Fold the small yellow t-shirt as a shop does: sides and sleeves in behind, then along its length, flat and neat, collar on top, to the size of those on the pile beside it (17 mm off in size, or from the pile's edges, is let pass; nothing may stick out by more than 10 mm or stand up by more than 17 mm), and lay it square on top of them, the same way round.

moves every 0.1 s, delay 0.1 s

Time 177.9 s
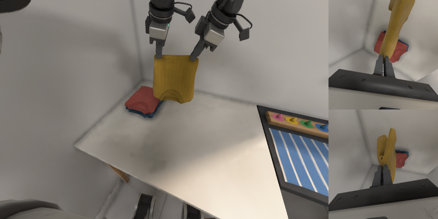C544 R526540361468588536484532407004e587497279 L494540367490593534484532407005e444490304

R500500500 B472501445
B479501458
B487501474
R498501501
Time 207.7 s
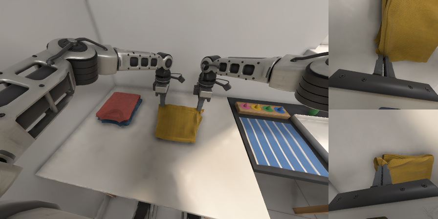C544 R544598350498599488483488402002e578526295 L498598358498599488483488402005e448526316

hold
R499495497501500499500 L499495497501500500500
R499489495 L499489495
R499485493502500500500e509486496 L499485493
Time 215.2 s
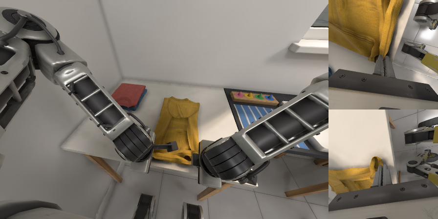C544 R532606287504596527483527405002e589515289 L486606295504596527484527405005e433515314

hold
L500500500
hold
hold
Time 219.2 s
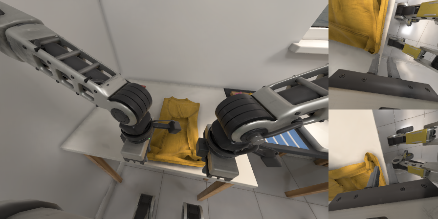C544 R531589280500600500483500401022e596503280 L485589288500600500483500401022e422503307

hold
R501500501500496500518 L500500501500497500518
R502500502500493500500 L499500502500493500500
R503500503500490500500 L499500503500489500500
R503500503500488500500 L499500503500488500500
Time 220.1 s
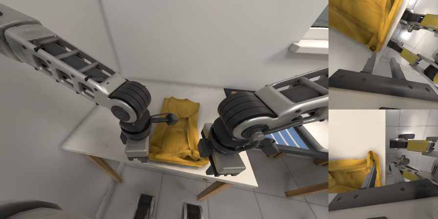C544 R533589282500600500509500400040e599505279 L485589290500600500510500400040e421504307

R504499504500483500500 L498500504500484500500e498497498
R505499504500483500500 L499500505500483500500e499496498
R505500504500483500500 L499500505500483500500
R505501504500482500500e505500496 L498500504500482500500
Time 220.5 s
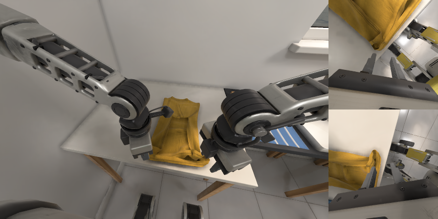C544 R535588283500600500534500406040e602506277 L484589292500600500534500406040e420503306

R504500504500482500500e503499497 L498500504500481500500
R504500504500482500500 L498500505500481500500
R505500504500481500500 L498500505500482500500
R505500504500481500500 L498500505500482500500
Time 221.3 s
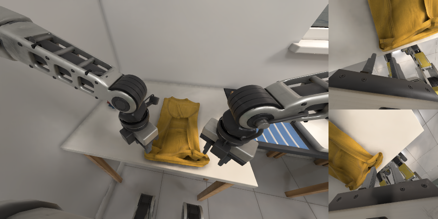C544 R539589287500600500578500437040e606508274 L482589296500600500578500437040e417503305

R504500504500483500500 L499500504500483500500e501496498
R504500504500484500500 L499500504500484500500
R504500503500485500500 L499500504500485500500
R504500503500486500500e500499498 L498500504500486500500
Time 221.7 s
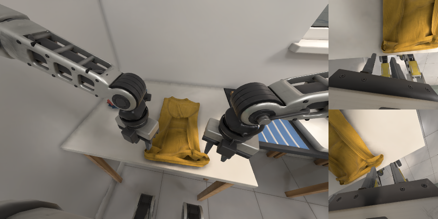C544 R541588289500600500591500459040e607509273 L482588298500600500591500459040e417502304

R504500503500487500500 L498500504500487500500
R503500503500488500500 L499500503500488500500
R503500502500490500500 L500500503500490500500
R502500502500491500500 L499500502500492500500
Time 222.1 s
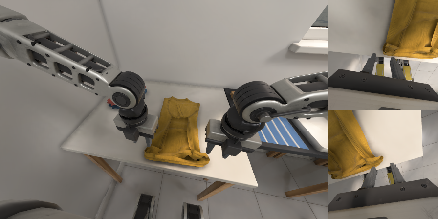C544 R542589290500600500597500477040e608509272 L481588299500600500597500477040e416502304

L499500501500495500500
hold
hold
R499500502501500499540 L502499507500500500486
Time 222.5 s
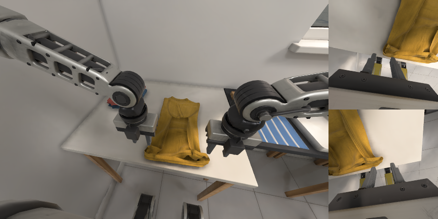C544 R543589290500600500598500483040e608509272 L481589300500600500598500483040e416502304

R497500505501500499540 L503498514
R495500507501500500540 L504497518501500500500
R494500507501500500530 L504497519
R494500507 L505497520501500500500e504498501
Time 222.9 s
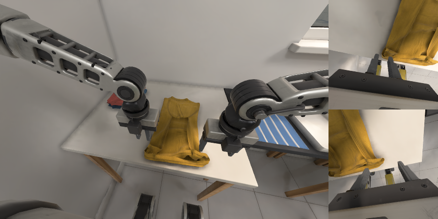C544 R541589292500600501598500483101e606509274 L482587305500600501598500483026e417502304

R493501508501500500500 L506498522501500500500
R493502508 L507498524
R492502509501500500500 L508498525501500500500
R491501509502500500500 L508498526502500499500
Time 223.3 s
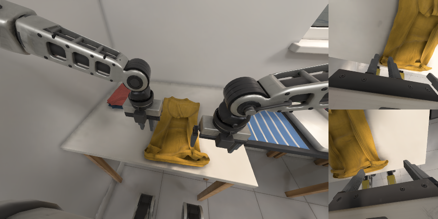C544 R538589296501600502599500483110e603509277 L485586315500600502599500483026e420503306

R491501508 L509499526
R491502508502500500500 L510499526502500500500
R490502508 L510500526e515502506
R489502508502500499500 L511500526502500500500e514503506
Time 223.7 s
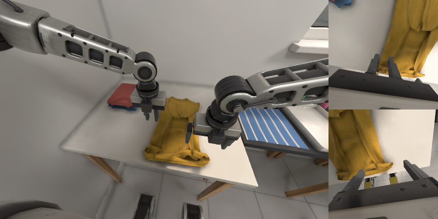C544 R534590299501600505599500483110e599509281 L489586326501600504598500483026e424504308

R489503507502500499500 L512501526e514504506
R489504507 L514502525501500499500e516505506
R490504507502500500500 L516503524501500499500
R489504507 L517504524
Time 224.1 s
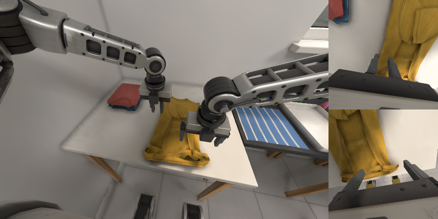C544 R529591302502600507598499483110e594510285 L494587337501600506599500483026e431507311

R489504507502500499500 L518504523502500500500
R489504506502500499500 L520505521
R490505505502500499500e487499507 L520506520
R490505505502500500500e488499506 L521506519501500500500
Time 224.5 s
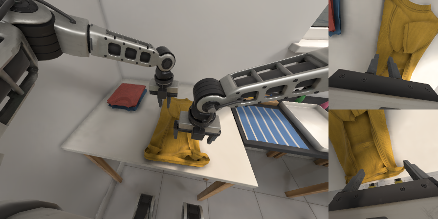C544 R525593305503599510598499483110e588510288 L502589347501600507599500483026e441511314

R490505505502500500500 L521507517502500499500
R490505505 L521507515
R491505504501500499500 L519507515
R491504503 L518507514501500500500
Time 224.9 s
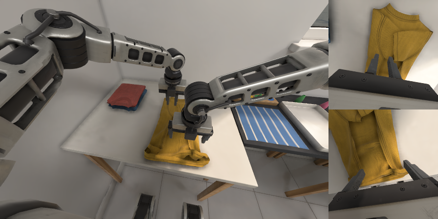C544 R521595307504599512598499483110e583511290 L511592354502600508598500483026e452517315

R492504503502500500500 L517506512
R493504503 L516505510501500500500
R494504502501500500500 L514505508
L508504505
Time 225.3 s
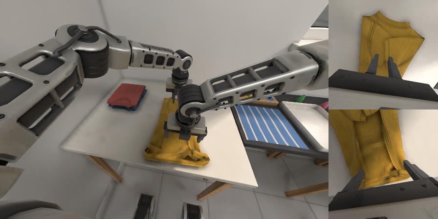C544 R517597308504599514598498483110e580512292 L518594359502600509599500483026e460522315

hold
hold
hold
R500502500 L503501501
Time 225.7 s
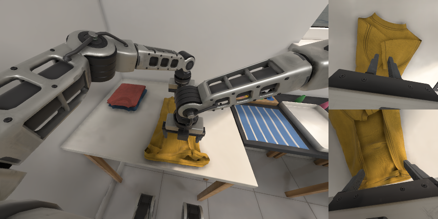C544 R517597308504599514598498483110e579513292 L519595360502600509598500483026e461523315

R500504500 L506504502
R500506500 L508506502499500500500
R500507500 L508507503498500500500
R500507499 L508508503
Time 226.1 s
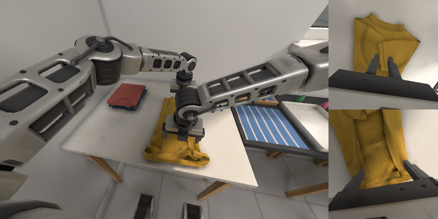C544 R517600309504599514598498483110e579514293 L522597361502600508599500483026e466526314

R500508499 L508510502499500500500
R500508499 L506510502499500500500
R500509500 L503511501498500501500
R500508500 L502511501
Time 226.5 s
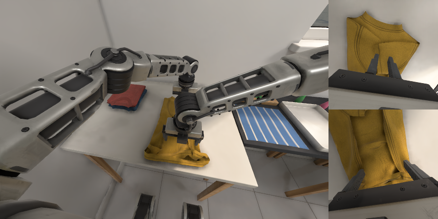C544 R517603308504599514598498483110e579516293 L525601362501600506599500483026e471531312

R500508499 L502512500499500500500
R500508499 L501511500
R500507500 L501511500499500500500
R500506500 L500509501
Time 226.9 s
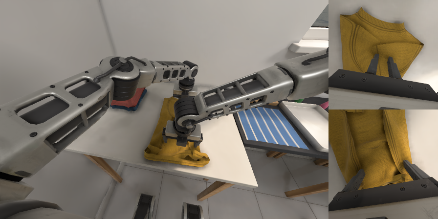C544 R517606308504599514598498483110e578518294 L525606362501600504599500483026e474535311

R500505500 L501508500
L500505501
hold
hold
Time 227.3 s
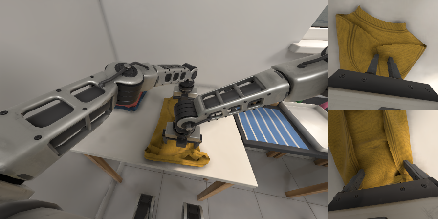C544 R517608308504599514598498483110e578519294 L525608362501600504599500483026e475537311

L500502500
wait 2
R499500496
R499500492
R498500490
R498500490
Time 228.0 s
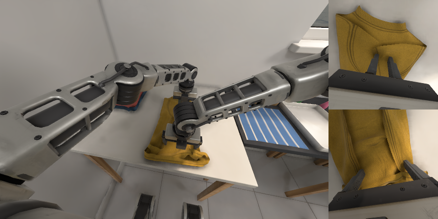C544 R516608305504599514598498483110e577519294 L525608362501600504599500483026e475537311

R498500490
R498500490
R498500490
R498501490
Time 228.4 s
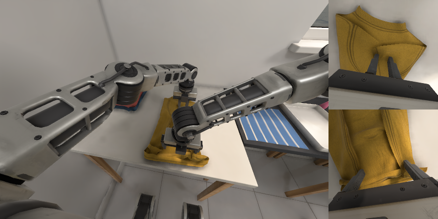C544 R515608301504599515598498483110e577519295 L525608362501600504599500483026e475537311

R498501490
R498500490
R498500490e495496501
R498500490e495497501
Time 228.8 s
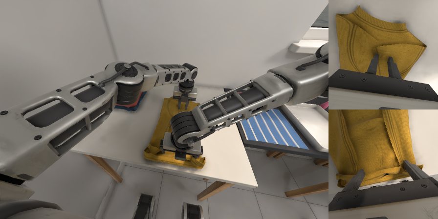C544 R515608297504599515598498483110e575518295 L525608362501600504599500483026e475537310

R499500490
R499500490
R498500490
R498501490
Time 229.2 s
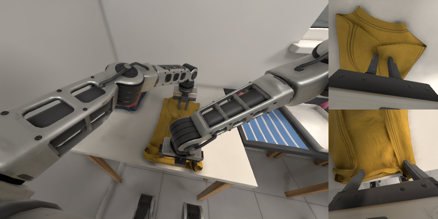C544 R514608292504599514598498483110e574518295 L525608362501600504599500483026e475537310

R498501490
R498500490
R498500490
R498500490
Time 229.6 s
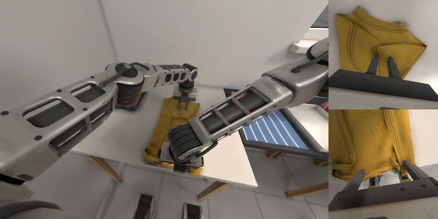C544 R513608288504599515598498483110e572519296 L525608362501600504599500483026e475537310

R498500489
R498500490
R498500491
R498500490
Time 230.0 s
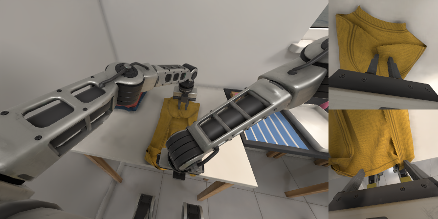C544 R512608283504599514598499483110e570519296 L525608362501600504599500483026e475537310

R499501490
R499501490
R498500490
R498499490
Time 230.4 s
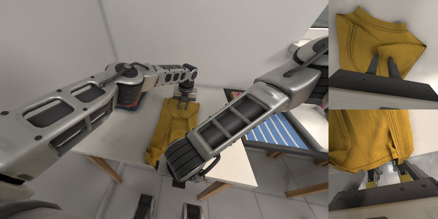C544 R512608279504599514598498483110e568520297 L525608362501600504599500483026e475537310

R499496493499500500500
R500492495498500501500
R501488496497500502500
R502486497496500502500
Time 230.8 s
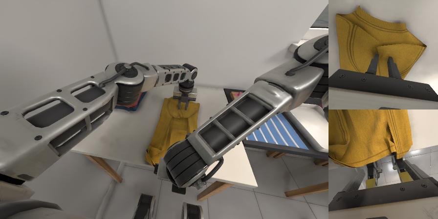C544 R511605276503599512598500483110e569519296 L525608362501600504599500483026e475537310

R503485500496500501500
R503484502496500501500
R504484504496500501500
R505485506496500501500
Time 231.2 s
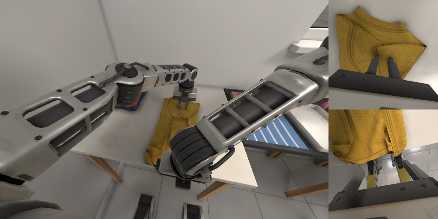C544 R513598277501600506598500483110e576515294 L525608362501600504599500483026e475537310

R506486509496500500500
R506487510497500500500
R505490511497500501500e512493493
R505492510
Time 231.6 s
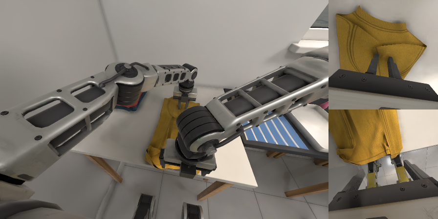C544 R515592281500600501599500483110e582512291 L525608362501600504599500483026e475537310

R503495506498500500500
hold
R500501500500500500500
hold
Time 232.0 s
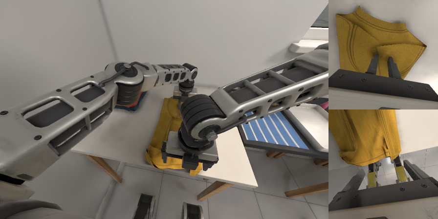C544 R516591282500600500599500483110e583511290 L525608362501600504599500483026e475537310

hold
R502502500500500499460 L500502500500500500490
R504504500500500498460 L500502500500500500490
R506505499500500497471 L500502500500500500496
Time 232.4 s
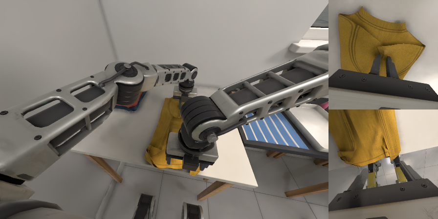C544 R517592282501600500599499483070e583511290 L525608362501600504599500483016e475537310

R507506498499500497500
R508506498499500497500
R508506498499500497500
R505504499
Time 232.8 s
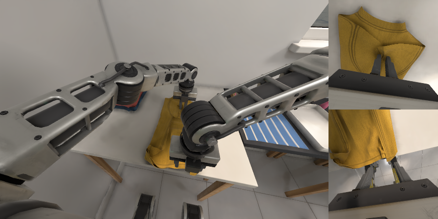C544 R520594281506600499598494483060e583512291 L525608362501600504599500483013e475537310

R501502500
hold
hold
R503503499500500499472 L499502499500500500494
R507506498500500498500 L499502499500500500494
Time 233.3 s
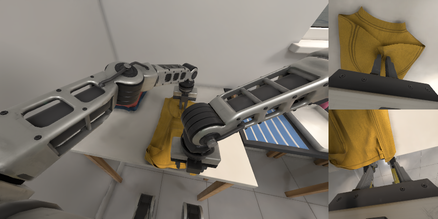C544 R520595281506600499598494483060e583513291 L525608362501600504599500483008e475536311

R508507498500500497500 L499502500
R508506498499500497500
R506505498499500497500
R505504499
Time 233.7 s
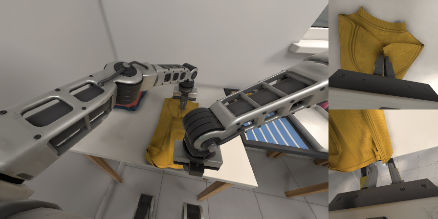C544 R524598280510599498598490483032e583514291 L525608362501600504599500483005e475536311

R503503500500500499500
hold
hold
hold
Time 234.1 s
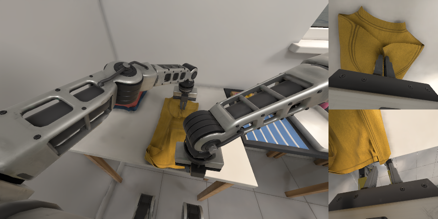C544 R525599280512599498598488483032e583514291 L525608362501600504599500483005e475536311

R500500500 L499499500
L499496500
L498493500500499500500
L498491499e496489503
L498489499500499500500
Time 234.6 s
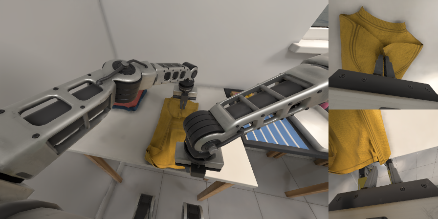C544 R525599280512599498598488483032e583514291 L525606362501600504599500484005e473534311

L499490499500499500500
L498491499499498500500
L498493499
L499495500
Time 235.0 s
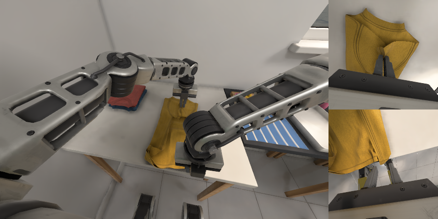C544 R525599280512599498598488483032e583514291 L524602362501600504599500486005e472531312

hold
hold
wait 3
L499499500500499499500
L497498499500498498500
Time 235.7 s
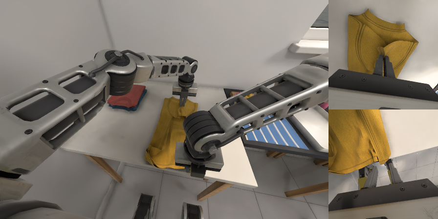C544 R525599280512599498598488483032e583514291 L524601361501600504599500486005e471530312

L495497499500497497500
L494497499499496497500
L494497499499495496500
L494497498499495496500
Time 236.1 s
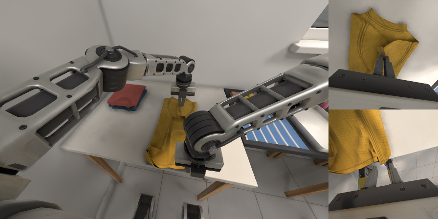C544 R525599280512599498598488483032e583514291 L522600361505600503599495491005e465528314

L493498498499495496500
L494499498498495495500
L494501498498495495500
L494502498499496496500
